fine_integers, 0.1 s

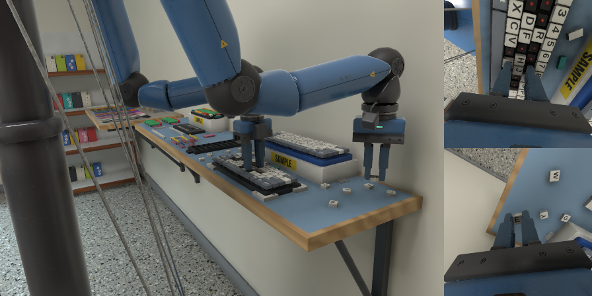R 523 -275 65, 0 0 -100, -62 78 0, 17. L 387 -2 42, 0 0 -100, 100 0 0, 27. Base. Camera -61 -722 319, 43 87 -26, 89 -45 -6
52313,-27518,6530,-10349,29637,56,1727,38742,-171,4243,-22236,-22183,-15,2726,0,0,0

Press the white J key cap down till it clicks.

52321,-27532,6516,-10350,29638,57,1344,39470,-165,4697,-22238,-22184,-21,2727,8,-3,-1
